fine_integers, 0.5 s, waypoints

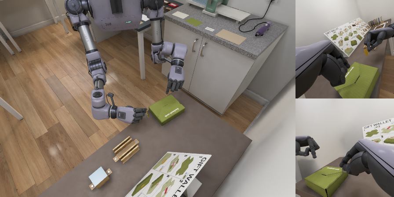R 604 60 95, -21 87 -44, 74 43 51, 0, tips 10 45 122, 20 45 123, 5 44 68, -12 41 60, -27 38 54. L 537 197 131, 35 -30 -89, -90 18 -41, 0, tips 21 -44 80, 20 -47 124, 5 -44 75, -11 -40 66, -27 -37 60. Base. Camera 1062 3 765, -62 10 -78, 18 98 -2
60434,6012,9481,-8058,-21053,-11630,0,952,4508,12199,2023,4500,12334,500,4410,6780,-1155,4147,6024,-2732,3848,5440,53710,19674,13063,-18297,23379,-7087,0,2076,-4401,8022,2037,-4684,12442,500,-4366,7457,-1129,-3994,6613,-2692,-3709,6007,0,0,0

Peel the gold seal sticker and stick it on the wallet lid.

60479,6000,9504,-8070,-21055,-11633,0,1152,4508,12198,2023,4612,12464,500,4414,6723,-1159,4149,5959,-2754,3841,5448,53706,19703,13067,-18296,23379,-7085,0,2144,-4395,8078,2043,-4652,12470,500,-4339,7478,-1098,-3992,6647,-2682,-3709,6027,-89,100,98
